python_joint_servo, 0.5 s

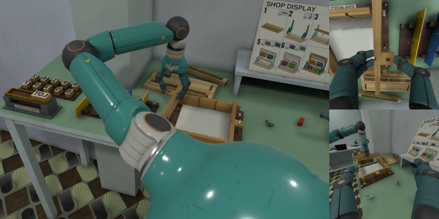R joints 36 46 19 124 108 -64 61, 456 -165 247, 35 93 -7, 94 -35 -1, 126, tips 0 -75 146, 12 74 147, -12 74 147. L joints 93 90 -55 113 -77 97 139, 444 324 140, 0 1 -100, -4 100 1, 38, tips 0 27 145, 12 -28 146, -12 -28 146. Torso joints 420. Base. Camera -293 57 691, 72 29 -63, 40 -91 5
right.servo_j([0.636, 0.799, 0.332, 2.160, 1.880, -1.112, 1.069])
right.gripper.move(0.126)
right.move_thumb(0.000, -0.075, 0.146)
right.move_index(0.012, 0.074, 0.147)
right.move_middle(-0.012, 0.074, 0.147)
left.servo_j([1.615, 1.576, -0.954, 1.964, -1.340, 1.696, 2.429])
left.gripper.move(0.038)
left.move_thumb(0.000, 0.027, 0.145)
left.move_index(0.012, -0.028, 0.146)
left.move_middle(-0.012, -0.028, 0.146)
torso.move(0.420)
base.move(0.000, 0.000, 0.000)

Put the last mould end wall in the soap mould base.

right.servo_j([0.635, 0.798, 0.333, 2.160, 1.881, -1.113, 1.068])
left.servo_j([1.607, 1.557, -0.962, 1.978, -1.354, 1.673, 2.561])
left.gripper.move(0.023)
left.move_thumb(0.000, 0.010, 0.139)
left.move_index(0.012, -0.014, 0.143)
left.move_middle(-0.012, -0.014, 0.143)
